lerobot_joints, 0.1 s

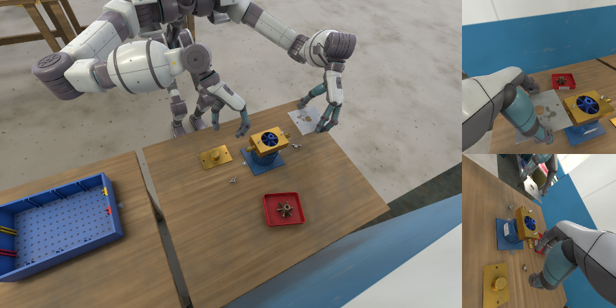R joints 126 48 -75 114 64 -71 15, 781 -114 198, 30 -21 -93, 69 72 6, 60, tips 22 18 153, 33 98 154, 9 98 154. L joints 99 41 -35 95 65 -83 42, 865 197 210, -1 -43 -90, -100 5 -1, 107, tips 21 5 153, 33 -124 156, 9 -122 155. Torso joints 282. Base. Camera 1182 -387 823, -41 32 -85, 47 88 10
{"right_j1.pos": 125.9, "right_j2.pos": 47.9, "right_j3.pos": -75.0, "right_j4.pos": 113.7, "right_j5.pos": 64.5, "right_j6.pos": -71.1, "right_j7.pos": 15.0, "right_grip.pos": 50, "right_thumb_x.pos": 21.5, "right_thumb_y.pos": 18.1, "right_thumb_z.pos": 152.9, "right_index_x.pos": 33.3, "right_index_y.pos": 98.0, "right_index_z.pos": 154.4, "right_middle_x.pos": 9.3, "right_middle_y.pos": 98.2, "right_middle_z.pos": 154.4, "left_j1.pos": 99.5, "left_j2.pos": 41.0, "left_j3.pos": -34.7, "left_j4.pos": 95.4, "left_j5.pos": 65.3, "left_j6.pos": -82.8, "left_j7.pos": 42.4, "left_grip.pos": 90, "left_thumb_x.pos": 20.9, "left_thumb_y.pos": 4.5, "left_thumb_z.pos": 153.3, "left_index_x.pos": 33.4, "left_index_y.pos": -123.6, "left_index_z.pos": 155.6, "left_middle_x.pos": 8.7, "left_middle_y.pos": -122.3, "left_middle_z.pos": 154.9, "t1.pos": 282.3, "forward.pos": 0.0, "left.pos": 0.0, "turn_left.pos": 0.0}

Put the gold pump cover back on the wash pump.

{"right_j1.pos": 122.7, "right_j2.pos": 51.9, "right_j3.pos": -76.3, "right_j4.pos": 117.3, "right_j5.pos": 60.5, "right_j6.pos": -70.0, "right_j7.pos": 16.1, "right_grip.pos": 50, "right_thumb_x.pos": 21.6, "right_thumb_y.pos": 17.9, "right_thumb_z.pos": 152.9, "right_index_x.pos": 33.3, "right_index_y.pos": 98.2, "right_index_z.pos": 154.4, "right_middle_x.pos": 9.3, "right_middle_y.pos": 98.3, "right_middle_z.pos": 154.3, "left_j1.pos": 100.2, "left_j2.pos": 38.0, "left_j3.pos": -36.4, "left_j4.pos": 96.7, "left_j5.pos": 62.8, "left_j6.pos": -83.6, "left_j7.pos": 45.9, "left_grip.pos": 78, "left_thumb_x.pos": 22.3, "left_thumb_y.pos": -25.4, "left_thumb_z.pos": 155.2, "left_index_x.pos": 32.5, "left_index_y.pos": -109.8, "left_index_z.pos": 158.3, "left_middle_x.pos": 9.4, "left_middle_y.pos": -107.9, "left_middle_z.pos": 154.8, "t1.pos": 283.0, "forward.pos": -0.2, "left.pos": 0.0, "turn_left.pos": 0.0}
